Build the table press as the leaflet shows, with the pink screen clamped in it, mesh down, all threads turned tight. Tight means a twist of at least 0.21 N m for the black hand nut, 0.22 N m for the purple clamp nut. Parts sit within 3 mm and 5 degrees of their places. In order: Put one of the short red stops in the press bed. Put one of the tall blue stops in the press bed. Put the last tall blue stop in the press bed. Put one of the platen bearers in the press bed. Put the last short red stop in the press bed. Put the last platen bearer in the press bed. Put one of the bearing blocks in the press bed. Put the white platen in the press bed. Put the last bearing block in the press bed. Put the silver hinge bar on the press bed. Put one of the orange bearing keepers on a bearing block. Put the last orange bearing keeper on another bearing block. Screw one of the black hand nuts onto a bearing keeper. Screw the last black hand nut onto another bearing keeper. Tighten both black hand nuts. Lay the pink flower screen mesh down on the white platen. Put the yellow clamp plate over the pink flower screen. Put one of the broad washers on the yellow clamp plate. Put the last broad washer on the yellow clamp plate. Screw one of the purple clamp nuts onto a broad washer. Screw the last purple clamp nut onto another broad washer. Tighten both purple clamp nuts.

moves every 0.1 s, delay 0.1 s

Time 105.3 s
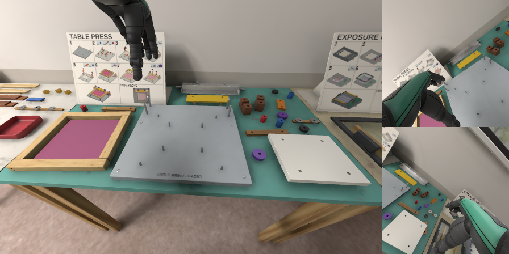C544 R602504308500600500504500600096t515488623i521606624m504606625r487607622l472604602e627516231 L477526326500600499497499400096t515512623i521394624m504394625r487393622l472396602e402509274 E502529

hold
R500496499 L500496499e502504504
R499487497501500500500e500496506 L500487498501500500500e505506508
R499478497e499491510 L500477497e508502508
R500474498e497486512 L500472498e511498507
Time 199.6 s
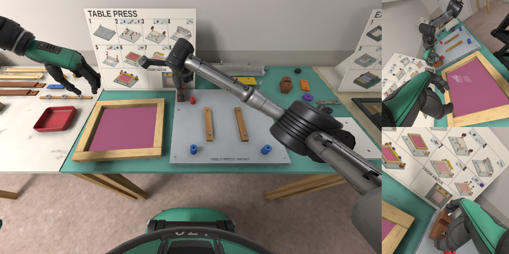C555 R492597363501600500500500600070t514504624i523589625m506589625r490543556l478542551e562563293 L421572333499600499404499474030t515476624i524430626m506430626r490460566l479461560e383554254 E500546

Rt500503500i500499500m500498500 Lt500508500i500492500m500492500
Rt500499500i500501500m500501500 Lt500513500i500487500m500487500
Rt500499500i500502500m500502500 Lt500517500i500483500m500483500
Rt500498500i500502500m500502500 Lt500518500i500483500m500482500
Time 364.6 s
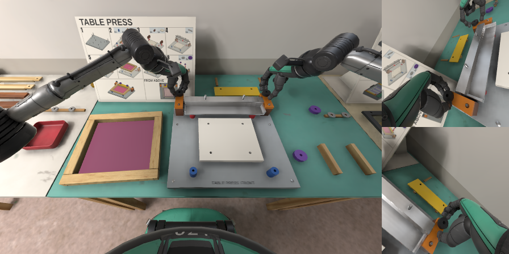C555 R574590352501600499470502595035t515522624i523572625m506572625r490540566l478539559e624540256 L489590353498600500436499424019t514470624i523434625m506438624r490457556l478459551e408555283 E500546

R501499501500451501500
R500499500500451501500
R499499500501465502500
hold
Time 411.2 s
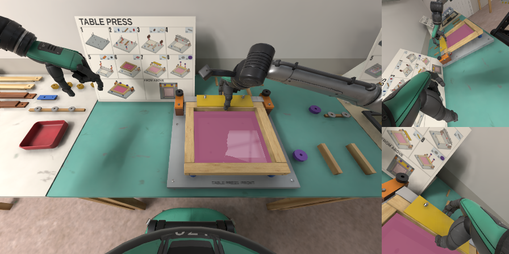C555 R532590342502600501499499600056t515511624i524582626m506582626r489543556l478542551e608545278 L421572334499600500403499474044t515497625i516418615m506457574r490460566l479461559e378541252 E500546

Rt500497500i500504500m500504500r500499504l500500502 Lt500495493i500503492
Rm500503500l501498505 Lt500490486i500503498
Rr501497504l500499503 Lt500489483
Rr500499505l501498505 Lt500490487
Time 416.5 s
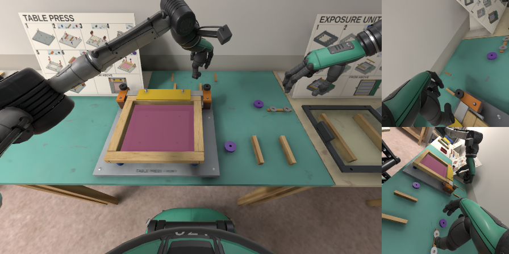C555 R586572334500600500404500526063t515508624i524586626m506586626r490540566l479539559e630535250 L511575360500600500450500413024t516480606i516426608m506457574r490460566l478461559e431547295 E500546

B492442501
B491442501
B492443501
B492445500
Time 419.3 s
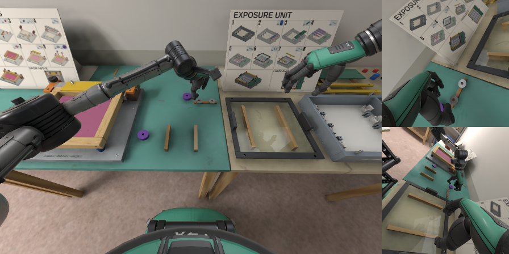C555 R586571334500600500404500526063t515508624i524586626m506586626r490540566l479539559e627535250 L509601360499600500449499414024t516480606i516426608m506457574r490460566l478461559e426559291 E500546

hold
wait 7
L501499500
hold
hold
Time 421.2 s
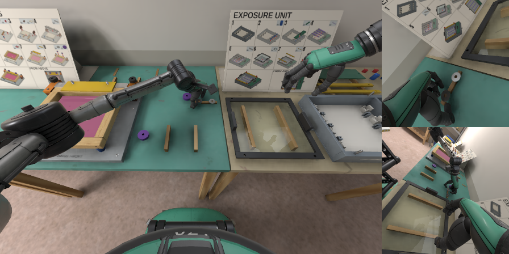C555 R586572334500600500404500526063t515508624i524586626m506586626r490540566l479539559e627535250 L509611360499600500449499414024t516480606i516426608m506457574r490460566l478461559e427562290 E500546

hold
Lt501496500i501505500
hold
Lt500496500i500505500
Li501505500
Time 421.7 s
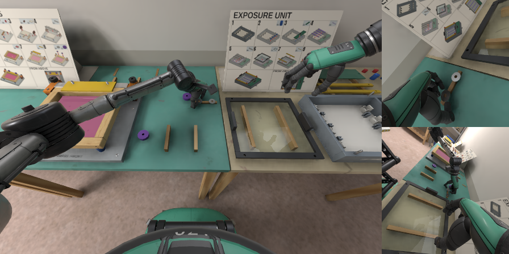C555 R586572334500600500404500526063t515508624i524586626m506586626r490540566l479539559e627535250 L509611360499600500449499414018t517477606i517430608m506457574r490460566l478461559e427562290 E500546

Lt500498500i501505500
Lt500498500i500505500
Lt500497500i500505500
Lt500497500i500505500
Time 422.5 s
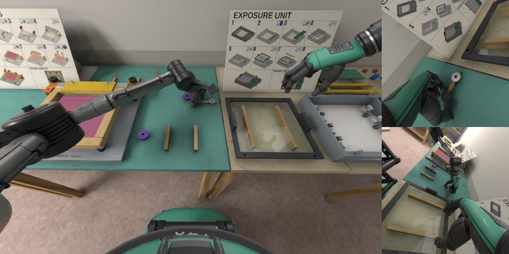C555 R586572334500600500404500526063t515508624i524586626m506586626r490540566l479539559e627535250 L509611360499600500449499414012t517473606i518436607m506457573r490460565l479461558e427562290 E500546

Lt500496499i500504499m500500497r500500497
Lm500500497r500500497l500500498
Lm500500497l500500498
Lt500498499i501505498m500500497r500500497l500499498
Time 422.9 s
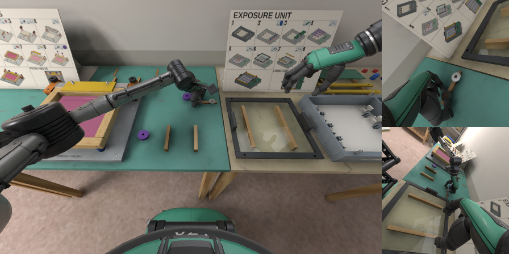C555 R586572334500600500404500526063t515508624i524586626m506586626r490540566l479539559e627535250 L509611360499600500449499414010t518472606i518436608m506457569r490460561l479461555e427562290 E500546

hold
L500499500m500500497r500499498l500499498
L500495500
L500488500
L499482500m500499499r500499499l500499499
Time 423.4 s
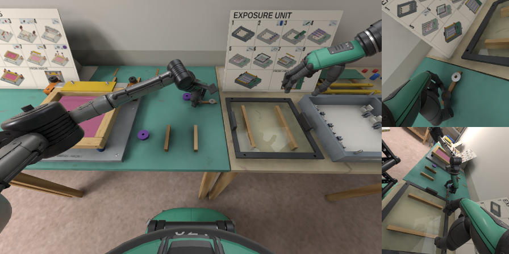C555 R586572334500600500404500526063t515508624i524586626m506586626r490540566l479539559e627535250 L509610360499600500449499414010t518472607i518436608m506457565r490459559l478460553e426561290 E500546

L486480500500501500500
L466480502500503500500
L447482504499504501500r499499499
L439484505499505500500
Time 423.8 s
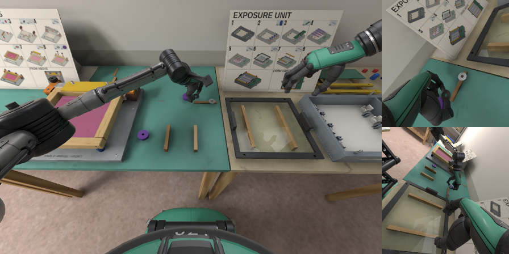C555 R586572334500600500404500526063t515508624i524586626m506586626r490540566l479539559e626535250 L500602360499600500447499415011t518472607i518436608m506456565r490459558l478459552e417558288 E500546

L436485505500505500500e459487482
L436485505500505500500
L436484505500505500500
L436485505499505500500
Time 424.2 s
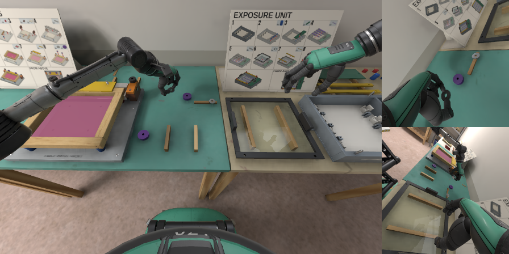C555 R586572334500600500404500526063t515508624i524586626m506586626r490540566l479539559e627535250 L473595362499600500441500419011t518472607i518436608m506456565r490458557l478459552e401553279 E500546

L436485505499505501500
L436485505499505501500
L436485506500505500500
L437485506500505500500e486489488
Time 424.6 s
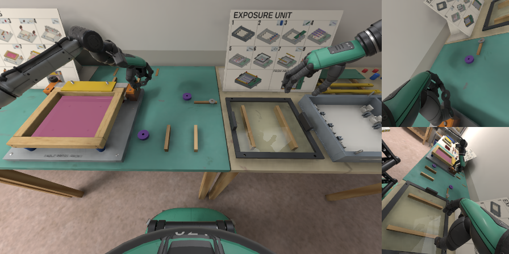C555 R586571334500600500404500526063t515508624i524586626m506586626r490540566l479539559e627535250 L446589364499600499436499424011t518472607i518436608m506456565r490458557l478459552e392549272 E500546

L438486505500505501500e490489492
L441486505500505501500e494491495
L454494503500504500500e497495498
L472507502
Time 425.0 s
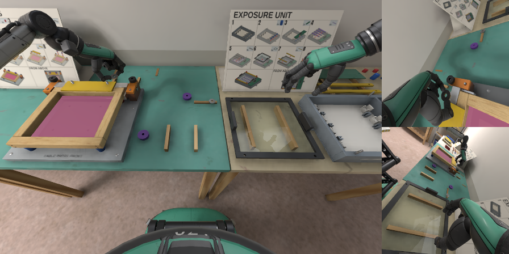C555 R586571334500600500404500526063t515508624i524586626m506586626r490540566l479539559e627535250 L421583366499600500430499428011t518472607i518436608m506456565r490458557l478459552e389546269 E500546

L486513501499501501500
hold
hold
hold
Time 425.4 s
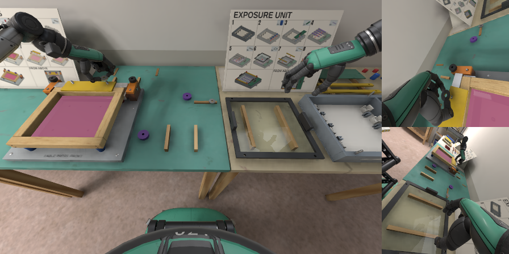C555 R586571334500600500404500526063t515508624i524586626m506586626r490540566l479539559e627535250 L416587366499600499429498430011t518472607i518436608m506456565r490458557l478459552e389547269 E500546

L500500500
hold
hold
Lt499498498
hold
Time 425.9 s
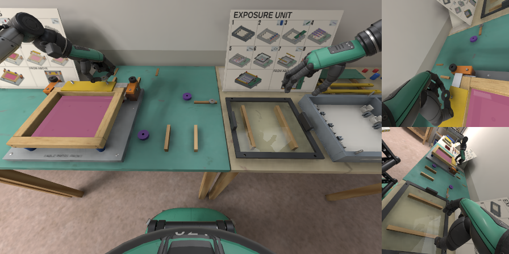C555 R586571334500600500404500526063t515508624i524586626m506586626r490540566l479539559e627535250 L416587366498600499429498430011t518472607i518436608m506456565r490458557l478459552e389547269 E500546

hold
L501502499497500497500
L502505499494500494500
L501506499495500495500
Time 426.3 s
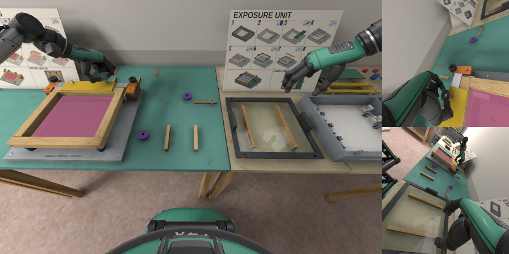C555 R586571334500600500404500526063t515508624i524586626m506586626r490540566l479539559e627535250 L417588366503600495429498430011t517472607i518436608m506456565r490458557l478459552e390547271 E500546

L500506500
L500505499
L500504499
L500502500
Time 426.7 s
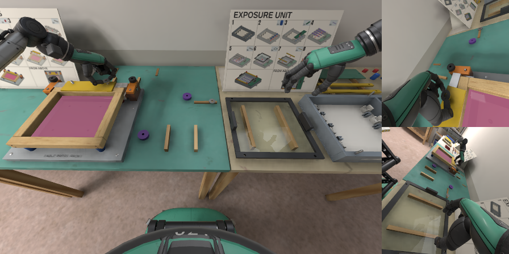C555 R586571334500600500404500526063t515508624i524586626m506586626r490540566l479539559e627535250 L417590366504600493429498430011t517472607i518436608m506456565r490458557l478459552e391548271 E500546

hold
hold
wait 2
L500503499
L500507499500500499500
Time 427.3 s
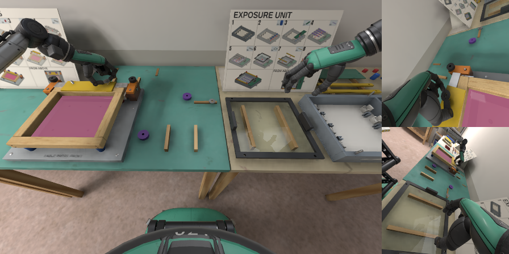C555 R586571334500600500404500526063t515508624i524586626m506586626r490540566l479539559e627535250 L417591366504600493429498430011t517472607i518436608m506456565r490458557l478459552e391548271 E500546

hold
L500502500
hold
hold
Lt499499499i500503499
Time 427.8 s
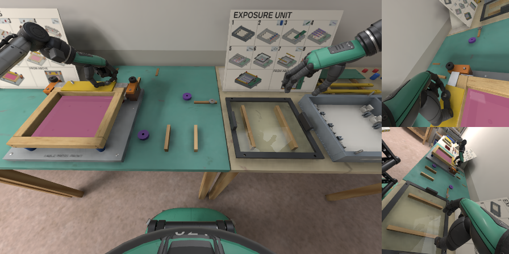C555 R586571334500600500404500526063t515508624i524586626m506586626r490540566l479539559e627535250 L417593366505600493429499430011t517472607i518436608m506456565r490458557l478459552e391549271 E500546

Lt501500500i500501500
Lt500501500i500499500
Lt500502500i500498500
Lt500503500i500497500
Lt500504501i500497500
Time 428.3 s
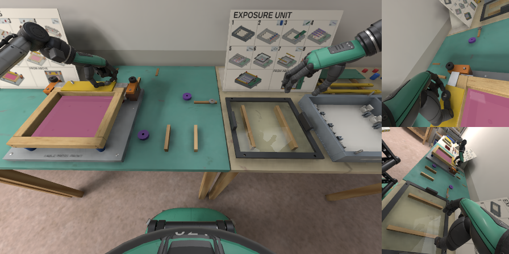C555 R586571334500600500404500526063t515508624i524586626m506586626r490540566l479539559e627535250 L417593366505600493429499430013t517473606i518435608m506456565r490458557l478459552e391549271 E500546

Lt499509501i499490500m500501504r500501502l500500502
Lt497510502i498489500m500500506r500501504
Lt498509501i499492500m500500506l501502504
Lt498506499i499497500m500500505l500501503
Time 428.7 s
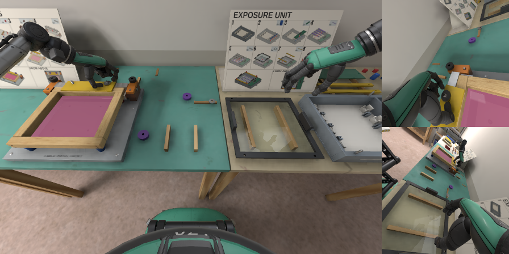C555 R586571334500600500404500526063t515508624i524586626m506586626r490540566l479539559e627535250 L417592366505600493429499430026t516481607i516425608m506456569r490459560l478459554e391549271 E500546

Lt500504499i500501500m500500504r500500502
Li500502500r500500502l500500502
Lt501502499
Lt502501499r500500502l501500502
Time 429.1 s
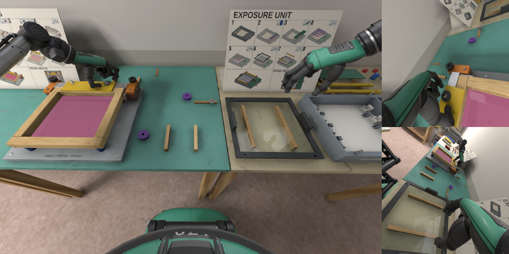C555 R586571334500600500404500526063t515508624i524586626m506586626r490540566l479539559e627535250 L417592366505600493429499430028t515484607i516425608m506456574r490459563l478460557e391549271 E500546

L501493500r500500502
L504479499t502500499
L518473499501499500500t501498499r500500502l500501501
L540482497501497500500t500497499
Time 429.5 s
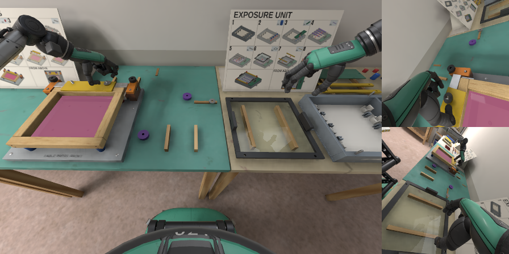C555 R586571334500600500404500526063t515508624i524586626m506586626r490540566l479539559e627535250 L420586366505600494429499429027t517483607i516425608m506456574r490459565l478460559e391547271 E500546

L557495495501496501500t500498500r500501501e502500502
L563503495501496501500l501500500e505502505
L564506495501496501500t499499500e509504509
L564508495501496500500e513506513
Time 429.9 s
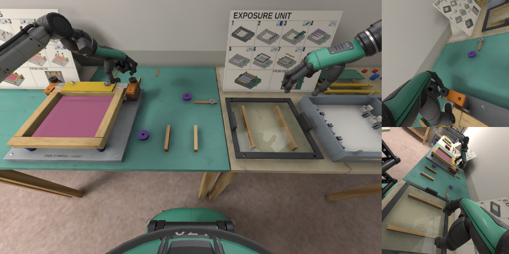C555 R586572334500600500404500526063t515508624i524586626m506586626r490540566l479539559e627535250 L444586364503600495434498425025t517481606i516425608m506456574r490460566l479461559e393548273 E500546

L564507495501495500500
L563507495501495501500
L564507495501496501500
L564507495501496501500
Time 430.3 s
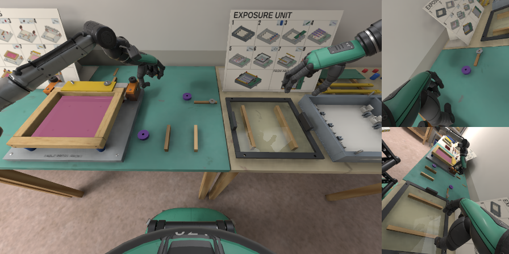C555 R586571334500600500404500526063t515508624i524586626m506586626r490540566l479539559e627535250 L471589362502600496439498421024t516480606i516425608m506456574r490460566l479461559e402551281 E500546

L563507495501496500500
L563507495502495500500e535504520
L563508495502495501500e539502520
L564507495502496501500e544502519
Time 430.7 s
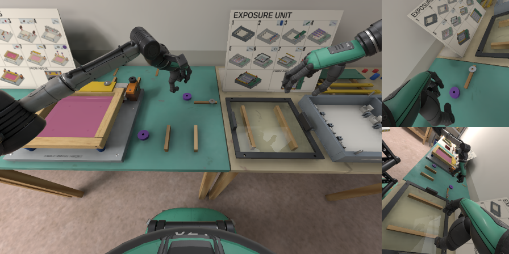C555 R586572334500600500404500526063t515508624i524586626m506586626r490540566l479539559e627535250 L498593361501600498444499417024t516480606i516425608m506456574r490460566l479461559e417553290 E500546

L561508495501496501500e546504516
L557509495501496501500e545503512
L543514496501497500500
L524519498
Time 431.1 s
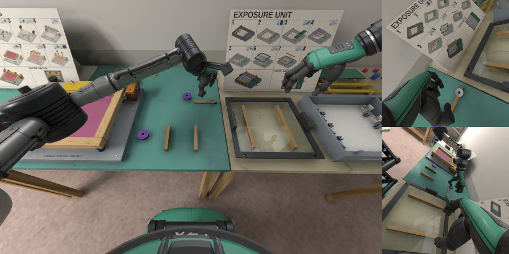C555 R586571333500600500404500526063t515508624i524586626m506586626r490540566l479539559e626535250 L521597359500600499449499414024t516480606i516425608m506456574r490460566l479461559e435554295 E500546

L508519500501499500500
L501510500
hold
hold
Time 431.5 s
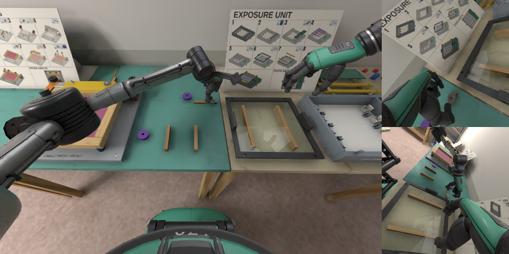C555 R586571334500600500404500526063t515508624i524586626m506586626r490540566l479539559e627535250 L523602359500600500449500414024t516480606i516425608m506456574r490460566l479461559e437556295 E500546

hold
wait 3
L499509500
L498519501500500501500
L498523501
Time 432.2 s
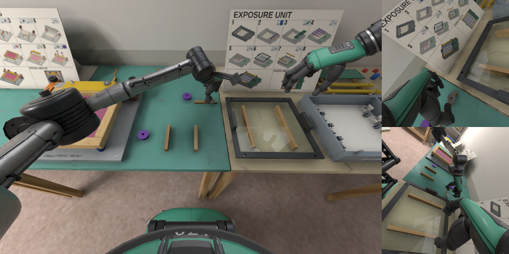C555 R586571334500600500404500526063t515508624i524586626m506586626r490540566l479539559e627535250 L523604359500600500449499414024t516480606i516425608m506456574r490460566l479461559e437558294 E500546

L499520501
L500512500
hold
hold
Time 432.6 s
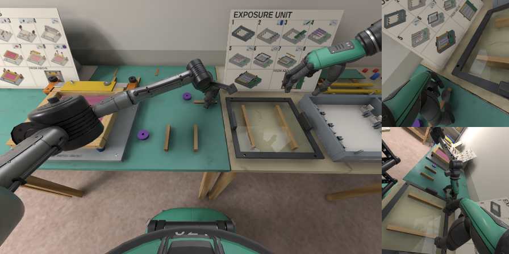C555 R586571334500600500404500526063t515508624i524586626m506586626r490540566l479539559e627535250 L523611359499600500449499414024t516480606i516425608m506456574r490460566l479461559e438560293 E500546

Lt500498500i500503500
Lt501496500i501505500
hold
Li501505500
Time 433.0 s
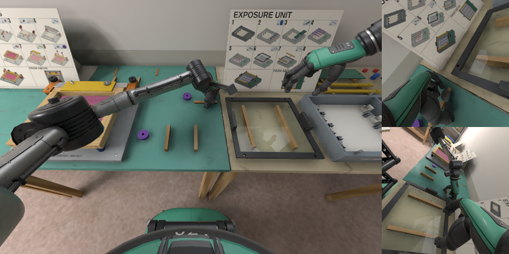C555 R586571334500600500404500526063t515508624i524586626m506586626r490540566l479539559e627535250 L523611359499600500449499414019t517477606i517430608m506456574r490460566l479461559e438560293 E500546

L500500499t500498500i500505500
Lt500498500i500505500
Lt500497500i500505500
Lt500497500i500505500
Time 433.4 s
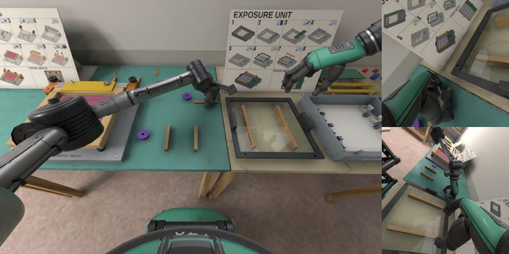C555 R586571334500600500404500526063t515508624i524586626m506586626r490540566l479539559e627535250 L523611359499600500449499414014t517475606i517435608m506456574r490460566l479461559e438560293 E500546

Lt500496500i500503500
Lt500499500i500502499
Lt500498499i501503498m500500497r500500497l500500498
hold
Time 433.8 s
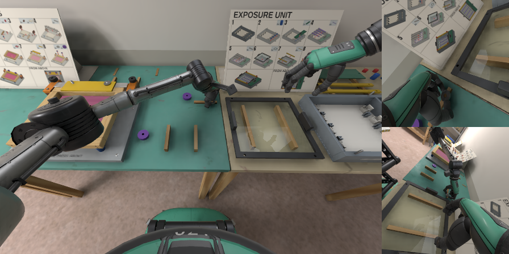C555 R586571334500600500404500526063t515508624i524586626m506586626r490540566l479539559e627535250 L523611359499600500449499414012t517473607i518436608m506456573r490460566l479461559e438560293 E500546

Lt501496498i501505498m500500497r500500497l501500497
Lm500500497r500500497
Lt500497499m500500497l501499498
Lm500500497r500500497l500500498
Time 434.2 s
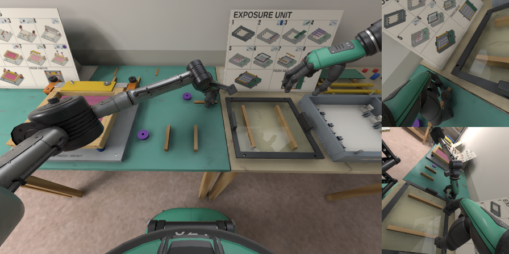C555 R586571334500600500404500526063t515508624i524586626m506586626r490540566l479539559e627535250 L523611359499600500449499414011t518472606i518436608m506456569r490460562l479461556e438560293 E500546

hold
L500500500m500500497r500499497l500500498
L500496500
L500491500
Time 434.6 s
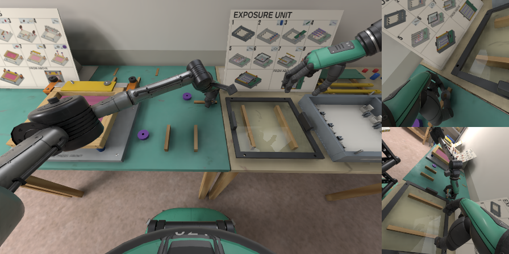C555 R586571334500600500404500526063t515508624i524586626m506586626r490540566l479539559e627535250 L523611359499600500449499414011t518472607i518436608m506456566r490460559l479460553e438560293 E500546

L500484501m500500499r500499499l500499499
L499478500
L495467500e493484505
L488461500
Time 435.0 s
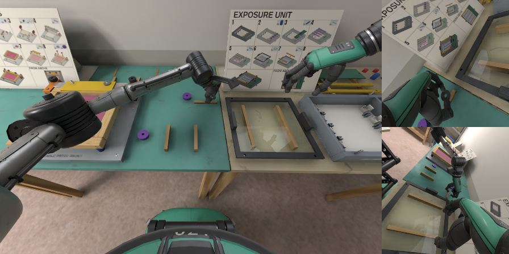C555 R586571334500600500404500526063t515508624i524586626m506586626r490540566l479539559e627535250 L522602359499600500449499414011t518472607i518436608m506456565r490459558l478459553e436556295 E500546

L469466502
L450478503
L437488504
L434493503e451495482
